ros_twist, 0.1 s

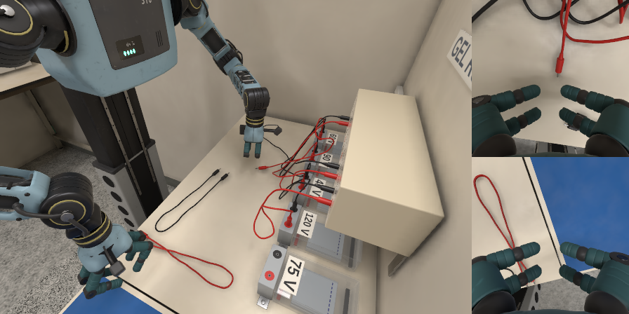R 280 -343 87, 15 0 -99, -31 -95 -5, 23, tips 19 -20 109, 19 20 109, -19 20 109, -19 -20 109. L 341 179 48, 0 -4 -100, 30 -95 4, 24, tips 19 20 109, 19 -20 109, -19 -20 109, -19 20 109. Base. Camera 591 -441 580, -36 69 -63, 89 45 -2

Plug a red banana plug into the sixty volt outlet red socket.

right_twist: {linear: {x: 0.004, y: -0.002, z: -0.002}, angular: {x: 0.00, y: 0.00, z: 0.00}}
right_gripper: {position: 0.024}
right_thumb: {thumb_x: 0.000, thumb_y: 0.000, thumb_z: 0.000}
right_index: {index_x: 0.000, index_y: 0.000, index_z: 0.000}
right_middle: {middle_x: 0.000, middle_y: 0.000, middle_z: 0.000}
right_ring: {ring_x: 0.000, ring_y: 0.000, ring_z: 0.000}
left_twist: {linear: {x: 0.159, y: 0.004, z: -0.068}, angular: {x: 0.00, y: 0.00, z: 0.00}}
left_gripper: {position: 0.024}
left_thumb: {thumb_x: 0.000, thumb_y: 0.000, thumb_z: 0.000}
left_index: {index_x: 0.000, index_y: 0.000, index_z: 0.000}
left_middle: {middle_x: 0.000, middle_y: 0.000, middle_z: 0.000}
left_ring: {ring_x: 0.000, ring_y: 0.000, ring_z: 0.000}
cmd_vel: {linear: {x: 0.000, y: 0.000}, angular: {z: 0.00}}
